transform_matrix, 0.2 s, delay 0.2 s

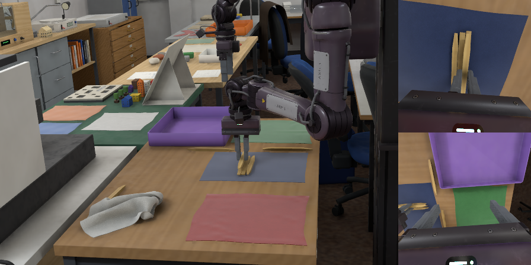R 409 -308 226, 0 0 -100, 0 -100 0, 110. L 330 -21 33, 0 0 -100, 100 0 0, 11. Base. Camera 94 1630 618, 21 -93 -29, -98 -20 -7
right matrix: 1.000 0.000 -0.002 0.409 0.000 -1.000 0.002 -0.308 -0.002 -0.002 -1.000 0.226; gripper: 0.110
left matrix: 0.001 1.000 0.003 0.330 1.000 -0.001 0.002 -0.021 0.002 0.003 -1.000 0.033; gripper: 0.011
base: 0.000 0.000 0.000

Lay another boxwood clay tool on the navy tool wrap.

right matrix: 1.000 0.000 -0.001 0.409 0.000 -1.000 0.001 -0.308 -0.001 -0.001 -1.000 0.226
left matrix: 0.005 1.000 0.003 0.331 1.000 -0.005 0.001 -0.020 0.001 0.003 -1.000 0.028; gripper: 0.009
